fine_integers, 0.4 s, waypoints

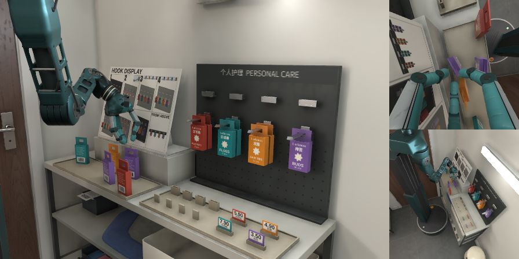R 283 309 149, 20 -18 -96, -96 15 -23, 24, tips 0 -20 152, 17 10 152, -18 10 153. Base. Camera 265 -838 427, 22 95 -21, 97 -23 0
28332,30943,14922,-19827,23492,-4213,2394,0,-2021,15247,1727,997,15222,-1789,1033,15269,0,0,0

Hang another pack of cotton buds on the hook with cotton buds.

28182,31344,14587,-19878,23480,-4078,2382,0,-1998,15248,1742,990,15218,-1822,994,15265,-1,-3,1
